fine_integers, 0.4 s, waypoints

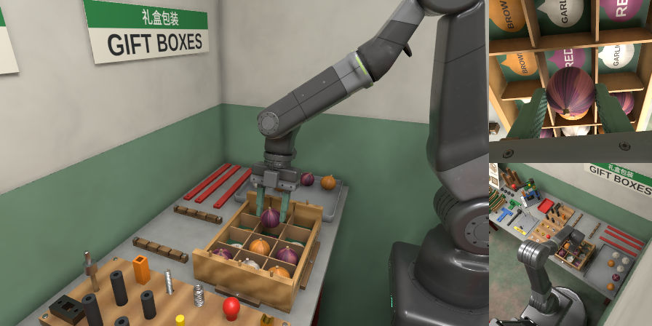R 468 41 92, 2 23 -97, -100 4 -1, 49. Base. Camera 291 637 499, 35 -85 -40, -92 -38 0
46824,4088,9234,-20519,21311,2355,4914,0,0,0

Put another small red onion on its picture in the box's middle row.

46871,4107,6504,-20490,21276,2310,5914,4,12,0
